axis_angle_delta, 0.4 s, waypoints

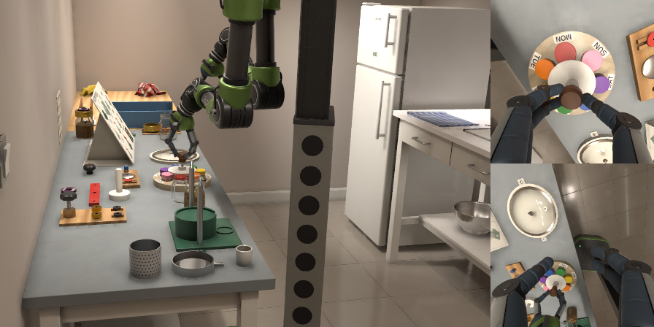R 277 -417 262, 0 0 -100, -98 -18 0, 56, tips 0 -37 145, 12 36 147, -12 36 146. L 336 -162 108, 0 0 -100, 99 -15 0, 26, tips 0 22 144, 12 -21 146, -12 -21 146. Base. Camera -129 1826 665, 12 -95 -28, -99 -13 3

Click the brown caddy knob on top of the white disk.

right position: 0.0 0.1 0.0; gripper: 5.6; thumb: 0.0 0.1 0.0; index: 0.0 0.0 0.0; middle: 0.0 0.0 0.1
left position: 0.0 0.0 -1.0; gripper: 1.1; thumb: 0.0 -2.8 -1.2; index: 0.0 2.3 -1.0; middle: 0.0 2.4 -1.0
base: 0.0 0.0 0.0
